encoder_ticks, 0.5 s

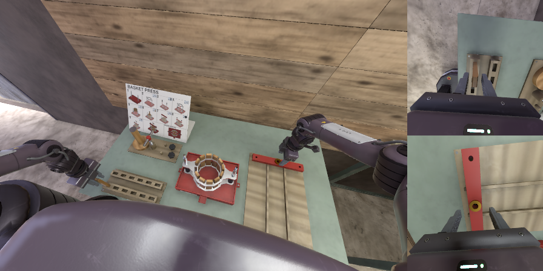R joints 76 29 -115 50 -57 10 27, 576 -293 86, 0 0 -100, -100 0 0, 66. L joints 88 107 -129 98 -49 -4 -11, 215 559 110, 0 0 -100, 100 0 0, 30. Torso joints 857. Base. Camera 125 20 792, 56 15 -82, 26 -97 0
2910,2374,745,2616,1396,2156,2351,66,3054,3264,577,3159,1491,1997,1921,30,857,0,0,2048

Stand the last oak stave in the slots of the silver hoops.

2910,2374,745,2616,1396,2156,2351,66,3054,3264,578,3159,1489,1998,1921,0,857,0,0,2048
